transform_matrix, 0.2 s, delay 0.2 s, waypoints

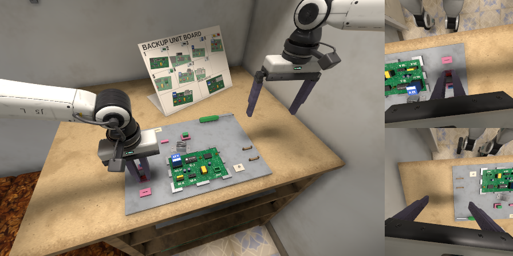R 529 -280 160, 0 0 -100, 0 100 0, 128. L 402 126 36, 0 0 -100, -21 98 0, 18. Base. Head -4 46. Camera 150 -5 495, 69 -5 -72, -7 -100 0
right matrix: -1.000 0.001 0.000 0.529 0.001 1.000 0.001 -0.280 0.000 0.001 -1.000 0.160; gripper: 0.128
left matrix: -0.978 -0.210 0.000 0.402 -0.210 0.978 0.001 0.126 0.000 0.001 -1.000 0.036; gripper: 0.018
base: 0.000 0.000 0.000
head: -0.069 0.804

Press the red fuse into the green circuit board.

right matrix: -1.000 0.001 0.000 0.530 0.001 1.000 0.001 -0.280 0.000 0.001 -1.000 0.160
left matrix: -0.979 -0.202 0.003 0.402 -0.202 0.979 -0.004 0.120 -0.002 -0.004 -1.000 0.070; gripper: 0.000
